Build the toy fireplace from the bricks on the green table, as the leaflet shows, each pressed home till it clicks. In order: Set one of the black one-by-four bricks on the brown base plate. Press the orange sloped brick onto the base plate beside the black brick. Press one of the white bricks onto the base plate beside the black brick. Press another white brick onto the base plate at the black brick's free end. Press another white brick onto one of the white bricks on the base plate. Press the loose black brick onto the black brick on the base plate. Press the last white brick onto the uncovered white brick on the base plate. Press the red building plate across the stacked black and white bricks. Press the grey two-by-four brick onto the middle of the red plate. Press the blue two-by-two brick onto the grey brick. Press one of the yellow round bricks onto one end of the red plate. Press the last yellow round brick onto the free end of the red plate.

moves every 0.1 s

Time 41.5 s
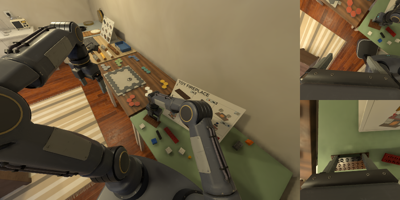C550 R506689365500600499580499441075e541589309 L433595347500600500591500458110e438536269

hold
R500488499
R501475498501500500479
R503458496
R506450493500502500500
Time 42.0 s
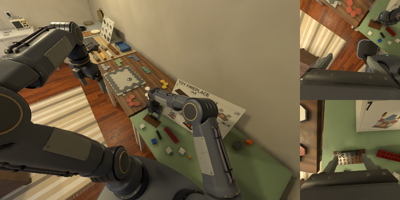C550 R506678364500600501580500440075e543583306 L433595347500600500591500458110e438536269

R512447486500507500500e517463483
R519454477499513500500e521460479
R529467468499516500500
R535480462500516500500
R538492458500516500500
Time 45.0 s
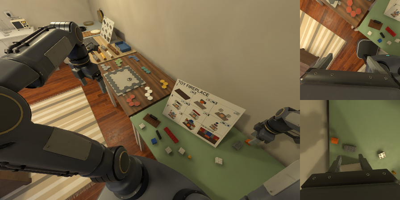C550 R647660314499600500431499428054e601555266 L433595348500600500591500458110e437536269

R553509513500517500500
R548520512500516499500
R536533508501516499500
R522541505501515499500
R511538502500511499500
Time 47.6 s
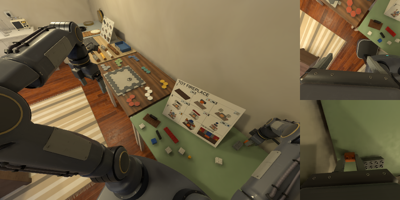C550 R661690318501600499414500448030e614582280 L433595347500600500591500458110e437536269

hold
hold
hold
R499499499
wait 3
R499488500
R499475500
R498458499
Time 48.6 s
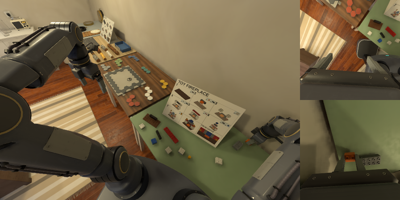C550 R661684318501600499414500448030e612579279 L433595347500600500591500458110e437536269

R495449498
R491444498500495501500
R484445498500490501500
R474450497500486500500
R463460495500485500500
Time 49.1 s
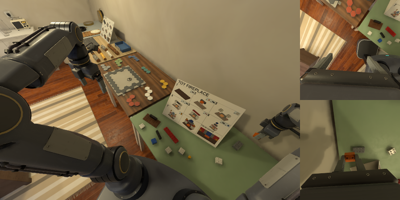C550 R652657317501600500423501436030e604561271 L433595347500600500591500458110e437536269

R453474494500484500500
R445488494500484501500
R443497494499484501500
R442499493499484500500
R443499493500484500500
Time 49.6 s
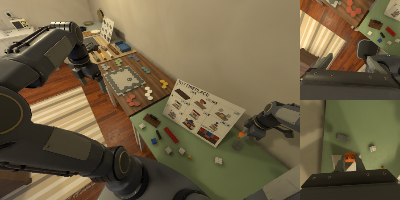C550 R625653314501600500444500417030e592547262 L433595348500600500591500458110e437536269

R442500493500484500500
R442500494500484501500e486488486
R443499495500484501500e488490488
R443499497500484501500
R442499500500484500500
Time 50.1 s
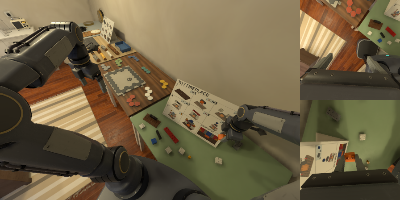C550 R595653312501600500470500405030e584541256 L433595348500600500591500458110e437536269

R442500504500484500500
R442500508500484500500
R444500512500484501500
R444499515500484501500
R447499519500485500500
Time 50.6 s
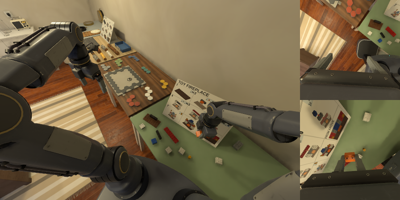C550 R566653317501600500499500400030e576540260 L433595348500600500591500458110e437536269

R448499522500484500500
R448500526500484500500
R450500529500484501500
R452499531500484501500
R454499532501484501500
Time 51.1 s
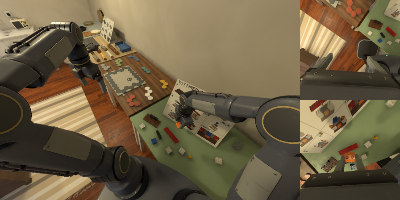C550 R540653332501600499527499404030e564544274 L433595348500600500591500458110e437536269

R453499533501484500500e480518529
R454499534501484500500
R454499534500484500500
R454501534500484501500
R456506532501484501500
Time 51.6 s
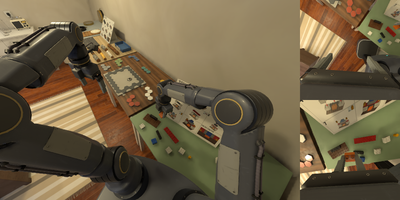C550 R516653350501600499553499415030e552556289 L433595348500600500591500458110e438536269

R458513530501484501500
R465528525501484500500
R475541519501484500500
R485550511501484500500
R493550505501485500500
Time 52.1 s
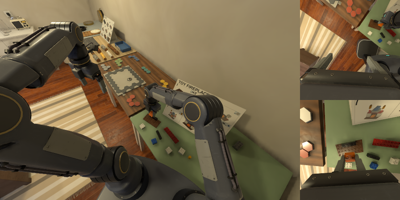C550 R502671360501600500575499434030e540574301 L433595347500600500591500458110e438536269

R498541501501489501500
R500528500500493501500
R501513499500497500500
hold
hold
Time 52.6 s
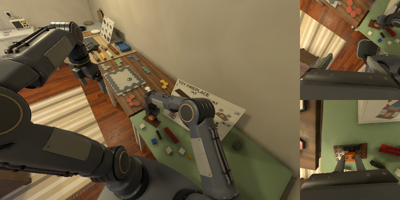C550 R501682360500600500581500441030e539581305 L433595347500600500591500458110e438536269

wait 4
R501499498
hold
hold
hold
R501501499
R502502499
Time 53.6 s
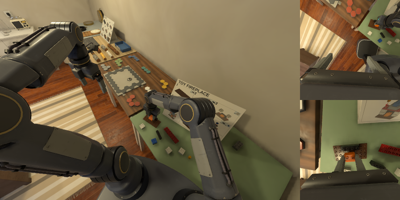C550 R502682360500600500581500441030e539581305 L433595347500600500591500458110e438536269

R502505499
R501508499
R501509499
R501508500
R501506499
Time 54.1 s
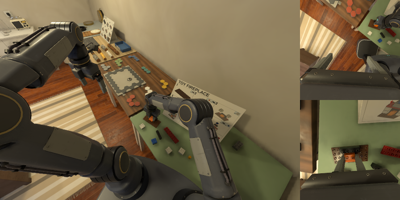C550 R502686360501600500580500441030e539584306 L433595347500600500591500458110e438536269

R501505499
R500505499
R500506499
R500506499
R500508499
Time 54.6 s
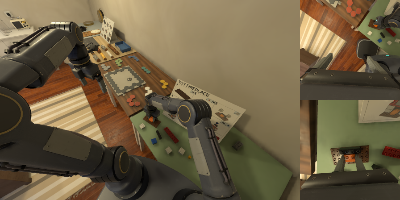C550 R502688361501600500580499441030e538585307 L433595348500600500591500458110e438536269

hold
hold
R501502499
R501497498
R501495498
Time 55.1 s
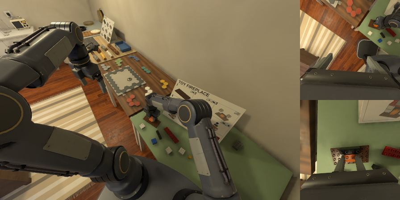C550 R502687360501600500580500441030e538585306 L433595348500600500591500458110e438536269

hold
R500498499
R500501499
R500504499
R500505499
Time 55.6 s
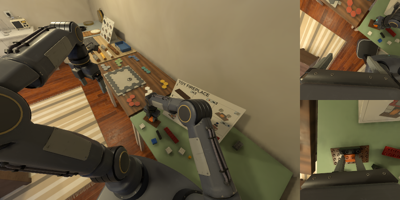C550 R502688360501600500580500441030e538585307 L433595347500600500591500458110e438536269

R500506499
R501508499
hold
hold
R501502498
R501497498
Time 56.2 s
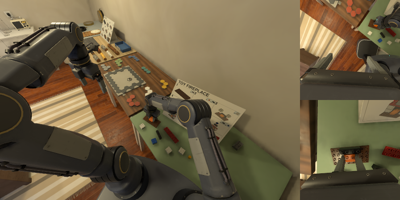C550 R502688361501600500580500441030e538585307 L433595348500600500591500458110e438536270

R501495498
hold
R500499498
R500501499
R500504499
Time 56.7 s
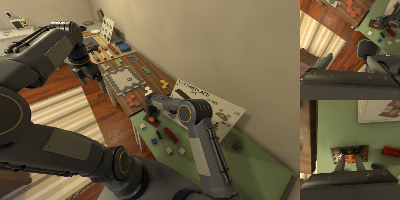C550 R502687360501600500581500441030e538584306 L433595347500600500591500458110e438536269

R501505499e503506503
R501506499
R501508499
hold
hold
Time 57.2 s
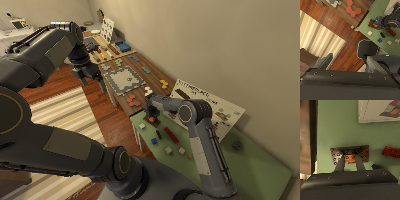C550 R502688361501600500580500441030e539585307 L433595348500600500591500458110e438536270

R501502499
R501497499
R501495499
hold
R500498498
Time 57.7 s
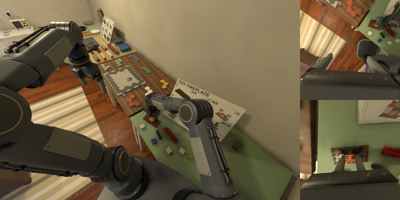C550 R502687360501600500581500441030e539584307 L433595347500600500591500458110e438536269

R500501498
R500504499
R501506499
R501506499
R501508498
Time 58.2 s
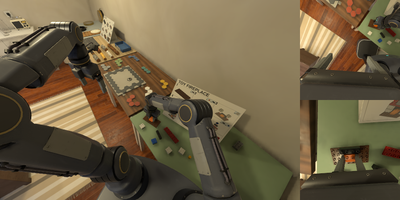C550 R502688361500600500581500441030e539585307 L433595348500600500591500458110e438536269

hold
hold
R501502498
R501497498
R501495498
R501496499
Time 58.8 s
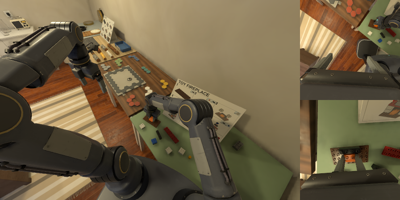C550 R502687360501600500581500441030e539584306 L433595348500600500591500458110e438536269

hold
R500501499
R500503499
R501505499
R501506499
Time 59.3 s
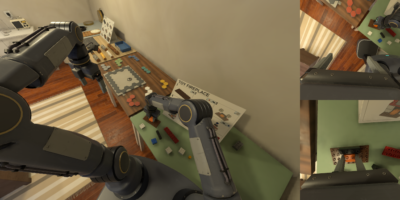C550 R502688361500600500581500441030e539585307 L433595347500600500591500458110e438536269

R501508499
hold
hold
R501502499
R501497498
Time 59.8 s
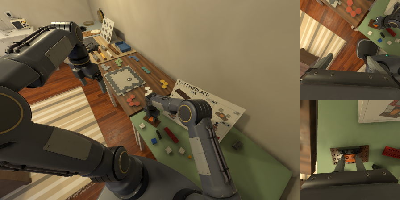C550 R502688361500600501580500441030e539585307 L433595348500600500591500458110e438536270

R501495499
hold
R501499499
R501501498
R501504498
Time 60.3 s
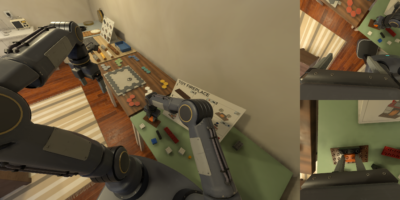C550 R502687360500600500581500441030e539585307 L433595347500600500591500458110e438536269

R500505499
R500506499
R501508499
hold
hold
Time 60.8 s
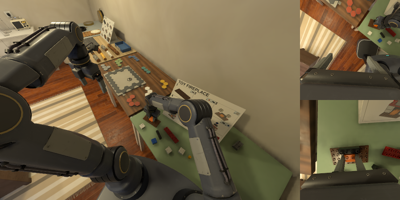C550 R502688361500600501580500441030e539585307 L433595348500600500591500458110e438536270

R501502498
R501497499
R501495499
hold
R500499499
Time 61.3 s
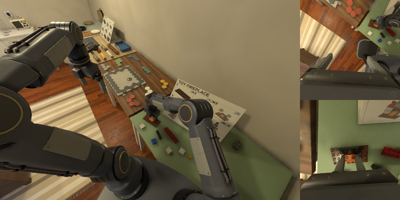C550 R502687361500600500580500441030e539584306 L433595347500600500591500458110e438536269

R500501499
R500504499
R500505499
R501506499
R501507499
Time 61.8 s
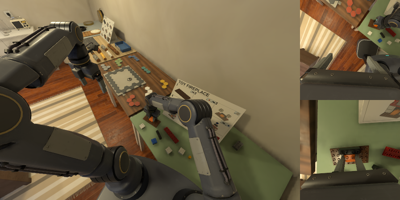C550 R502688361500600500581500441030e539585307 L433595347500600500591500458110e438536269

hold
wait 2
R501502499
R501500499500500500512
hold
hold
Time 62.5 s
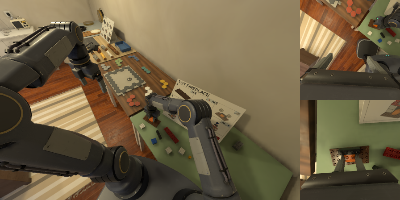C550 R502689361500600500581500441030e539586307 L433595348500600500591500458110e438536269

hold
hold
hold
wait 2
R500488498
R502476497500500500512
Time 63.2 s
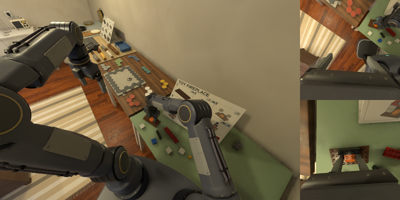C550 R502688361501600500581500441042e539585307 L433595347500600500591500458110e438536269

R511466491501499500500
R523466483500498500500
R535473475500497500500
R541486470500497500500
R546494467500497500500e536473484
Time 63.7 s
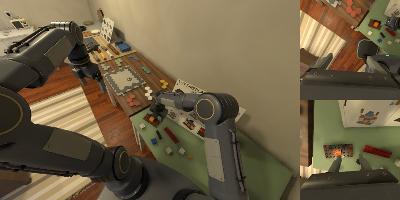C550 R515674352500600501583500444054e550568299 L433595347500600500591500458110e438536269

R545498467499497500500
R547499466499496500500
R547500466500496500500
R546499466500497500500
R546499466500497500500
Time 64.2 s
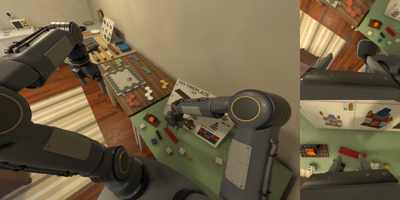C550 R538674335500600501586500449054e567557290 L433595347500600500591500458110e437536269

R546500466500496500500
R546500466500496500500
R545499467499497500500
R546499467499497499500
R546500467500496499500e529493473
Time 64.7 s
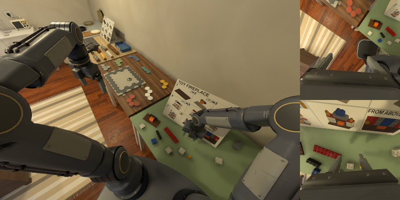C550 R562674319500600500589500454054e581551278 L433595348500600500591500458110e437536269

R546500466500496500500
R546500466500497500500
R545499467500497500500
R545500467500496500500
R545501467500496500500
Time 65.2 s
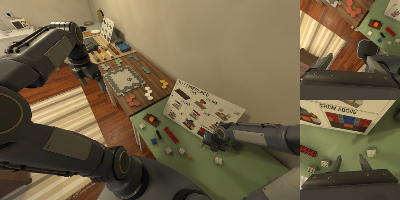C550 R585674303500600501592501460054e595548262 L433595348500600500591500458110e437536269

R544505468500497499500
R540509471499497499500
R527513480
R514515489500499500500
R504510496
